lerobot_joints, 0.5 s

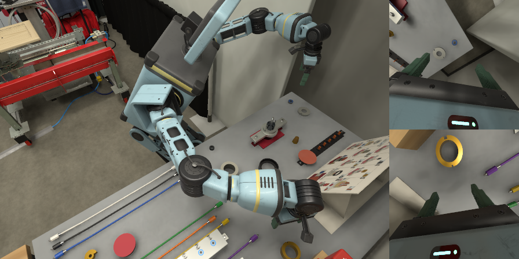R joints 132 56 -101 64 -84 91 -110, 589 -499 75, 0 0 -100, -89 -46 0, 78. L joints 139 25 -96 66 104 -98 42, 619 185 180, 1 1 -100, 0 100 1, 110. Torso joints 357. Base. Camera 388 -827 884, -20 61 -77, 96 27 -4
{"right_j1.pos": 131.7, "right_j2.pos": 55.9, "right_j3.pos": -101.0, "right_j4.pos": 64.2, "right_j5.pos": -83.6, "right_j6.pos": 91.3, "right_j7.pos": -109.8, "right_grip.pos": 71, "left_j1.pos": 139.5, "left_j2.pos": 24.7, "left_j3.pos": -96.4, "left_j4.pos": 66.5, "left_j5.pos": 104.5, "left_j6.pos": -98.1, "left_j7.pos": 41.7, "left_grip.pos": 100, "t1.pos": 357.2, "forward.pos": 0.0, "left.pos": 0.0, "turn_left.pos": 0.0}

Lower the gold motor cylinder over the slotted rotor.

{"right_j1.pos": 126.3, "right_j2.pos": 45.4, "right_j3.pos": -99.5, "right_j4.pos": 31.9, "right_j5.pos": -83.4, "right_j6.pos": 90.3, "right_j7.pos": -145.9, "right_grip.pos": 71, "left_j1.pos": 139.4, "left_j2.pos": 24.8, "left_j3.pos": -96.4, "left_j4.pos": 66.5, "left_j5.pos": 104.5, "left_j6.pos": -98.1, "left_j7.pos": 41.6, "left_grip.pos": 100, "t1.pos": 357.2, "forward.pos": -0.1, "left.pos": 0.0, "turn_left.pos": 0.0}
